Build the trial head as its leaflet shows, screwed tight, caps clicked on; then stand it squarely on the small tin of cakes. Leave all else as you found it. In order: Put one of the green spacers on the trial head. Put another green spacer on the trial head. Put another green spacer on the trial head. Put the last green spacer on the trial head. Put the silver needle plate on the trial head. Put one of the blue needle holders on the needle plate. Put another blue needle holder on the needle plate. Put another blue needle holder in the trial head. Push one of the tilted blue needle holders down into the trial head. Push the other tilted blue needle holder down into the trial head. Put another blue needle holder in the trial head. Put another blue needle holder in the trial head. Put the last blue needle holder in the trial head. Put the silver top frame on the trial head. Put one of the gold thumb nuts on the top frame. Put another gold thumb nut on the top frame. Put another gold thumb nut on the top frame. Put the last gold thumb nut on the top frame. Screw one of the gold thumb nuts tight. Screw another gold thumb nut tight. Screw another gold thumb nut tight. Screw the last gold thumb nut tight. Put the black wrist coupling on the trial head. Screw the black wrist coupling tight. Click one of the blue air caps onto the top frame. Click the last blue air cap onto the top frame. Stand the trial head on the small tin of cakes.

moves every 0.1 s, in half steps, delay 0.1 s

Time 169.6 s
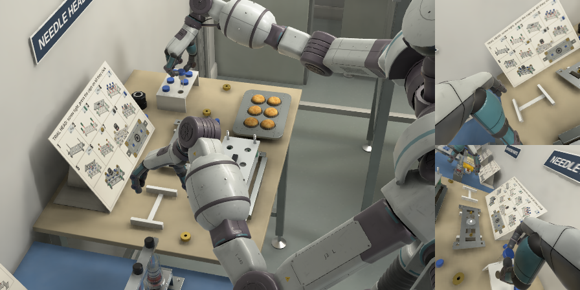C539 R462794705497600498423496437011t524535633i526578635m509555579e579759677 L459796563501600499598499479119t522514652i530370653m506370655e524779456

R537484398497482501500 L519496408503524499500e531486389
R537484398497482501500e544524505 L514496426501518498500
R538488401498482499500 L509498446501512498500
R537490402497482498500 L503498473
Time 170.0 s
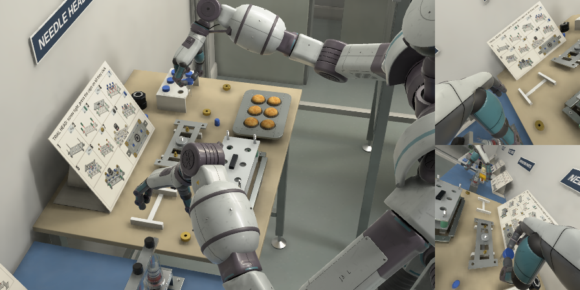C539 R470790683496600498431496428011t524535633i526578635m509555579e591766678 L463795544500600500593500462119t522514652i530370653m506370655e530777433

R535492401497482498500
R535496401497484498500 L500502500
R536500400496484500500 L500498500500502500500
R537508398496482500500
